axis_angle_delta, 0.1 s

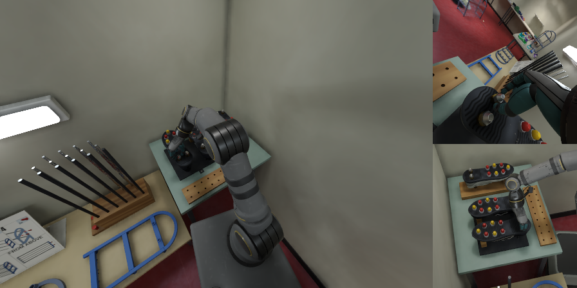R 465 174 938, 1 0 -100, -31 95 0, 13, tips 12 21 104, 13 58 105, 5 37 63. Base. Camera 14 134 1490, 63 -21 -75, -32 -95 0

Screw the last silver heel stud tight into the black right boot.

position: 0.0 0.0 0.0; rotation: 0.00 0.00 1.00 33.5; gripper: 1.3; thumb: 0.0 0.0 0.0; index: 0.0 -0.1 0.0; middle: 0.0 0.0 0.0
